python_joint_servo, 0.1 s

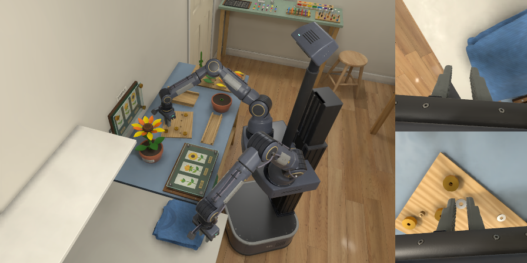R joints 36 54 33 69 -50 66 -23, 566 -388 51, 0 0 -100, 49 -87 0, 16. L joints -5 41 -39 78 8 59 2, 522 398 131, 1 0 -100, 50 -86 0, 28. Torso joints 498. Base. Camera 697 913 1335, -17 -67 -72, -98 22 2
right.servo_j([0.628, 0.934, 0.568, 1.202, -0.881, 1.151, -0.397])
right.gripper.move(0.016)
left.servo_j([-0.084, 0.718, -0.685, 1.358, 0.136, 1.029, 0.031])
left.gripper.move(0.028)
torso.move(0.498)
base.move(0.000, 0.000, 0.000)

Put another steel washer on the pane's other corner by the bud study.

right.servo_j([0.575, 0.857, 0.558, 1.305, -0.849, 1.148, -0.228])
right.gripper.move(0.010)
